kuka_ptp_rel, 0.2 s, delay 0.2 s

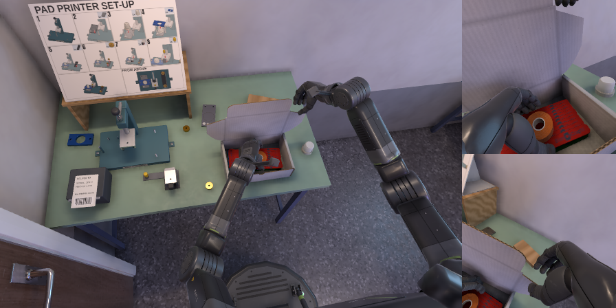R joints 58 16 -32 71 35 -77 30, 652 -127 238, 0 26 -97, 100 0 0, 26, tips 15 27 125, 21 68 126, 4 67 125, -12 68 122, -28 70 110. L joints 33 9 -39 74 25 -45 37, 575 -5 44, 7 -45 -89, -99 8 -12, 73, tips 15 -3 124, 21 -90 125, 4 -91 125, -13 -91 122, -28 -92 108. Torso joints 356. Base. Camera 125 240 1004, 44 -12 -89, -17 -98 5

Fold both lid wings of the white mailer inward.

R: PTP_REL {A1 0.03, A2 0.00, A3 0.00, A4 0.04, A5 0.00, A6 -0.05, A7 0.02}
R: GRIP(25.7)
L: PTP_REL {A1 1.08, A2 1.02, A3 0.23, A4 4.81, A5 0.03, A6 -4.83, A7 1.95}
L: GRIP(54.0)
L: SET_thumb({thumb_x 0.0, thumb_y -8.2, thumb_z 0.0})
L: SET_index({index_x 0.0, index_y 10.6, index_z 0.0})
L: SET_middle({middle_x 0.0, middle_y 9.3, middle_z 0.0})
L: SET_ring({ring_x 0.1, ring_y 9.4, ring_z 0.0})
L: SET_little({little_x 0.1, little_y 11.0, little_z 0.5})
